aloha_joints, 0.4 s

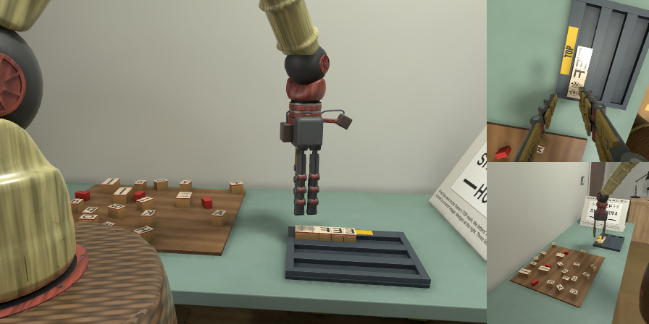R joints 48 24 30 87 0 39 -136, 430 -438 89, 0 0 -100, -100 3 0, 44. Torso joints 231. Base. Camera -392 -195 386, 96 -14 -25, -14 -99 0
[0.830, 0.419, 0.525, 1.516, -0.006, 0.679, -2.370, 0.33, 0.231, 0.000, 0.000, 0.000]

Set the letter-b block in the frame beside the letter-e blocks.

[0.623, 0.342, 0.562, 1.609, 0.006, 0.633, -2.448, 0.33, 0.231, 0.000, 0.000, 0.000]
